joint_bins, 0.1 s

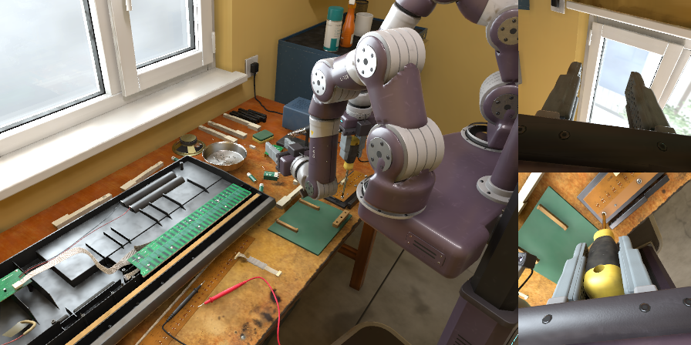R joints -28 15 35 108 0 21 -132, 340 -40 939, 0 0 -100, -34 -94 0, 33. L joints -12 31 80 76 0 -94 0, 491 96 933, 98 -21 -6, 21 98 0, 50. Torso joints 751. Base. Camera -272 793 1553, 63 -52 -57, -62 -79 4

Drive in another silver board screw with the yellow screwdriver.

128 128 128 128 128 127 128 0 128 128 128 128 128 128 128 136 128 128 128 128
